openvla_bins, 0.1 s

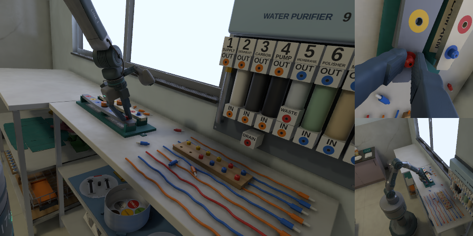R -205 -7 828, 13 81 57, 70 -48 53, 13. Base. Camera 1197, 15 -93 -33

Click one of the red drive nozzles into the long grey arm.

128 128 128 128 128 128 65 128 128 128
